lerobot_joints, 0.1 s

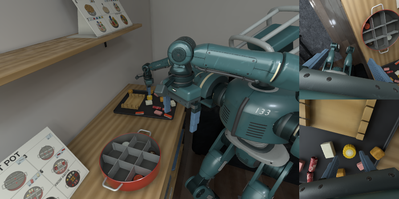R joints 55 115 -90 62 -61 70 -37, 92 -770 77, 0 0 -100, -37 -93 0, 56. L joints 143 -4 -114 61 -32 97 -123, 413 -52 402, 0 0 -100, 0 -100 0, 110. Torso joints 318. Base. Camera 701 256 725, -44 -73 -52, -84 54 -6
{"right_j1.pos": 54.6, "right_j2.pos": 115.1, "right_j3.pos": -89.7, "right_j4.pos": 62.0, "right_j5.pos": -60.7, "right_j6.pos": 70.0, "right_j7.pos": -36.9, "right_grip.pos": 51, "left_j1.pos": 143.0, "left_j2.pos": -4.0, "left_j3.pos": -114.2, "left_j4.pos": 60.7, "left_j5.pos": -32.0, "left_j6.pos": 97.4, "left_j7.pos": -123.4, "left_grip.pos": 100, "t1.pos": 318.1, "forward.pos": 0.0, "left.pos": 0.0, "turn_left.pos": 0.0}

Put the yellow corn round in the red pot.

{"right_j1.pos": 56.2, "right_j2.pos": 112.4, "right_j3.pos": -95.7, "right_j4.pos": 60.7, "right_j5.pos": -58.6, "right_j6.pos": 65.5, "right_j7.pos": -37.9, "right_grip.pos": 51, "left_j1.pos": 143.0, "left_j2.pos": -4.0, "left_j3.pos": -114.2, "left_j4.pos": 60.7, "left_j5.pos": -32.1, "left_j6.pos": 97.4, "left_j7.pos": -123.4, "left_grip.pos": 100, "t1.pos": 318.2, "forward.pos": 0.0, "left.pos": -0.1, "turn_left.pos": 0.0}
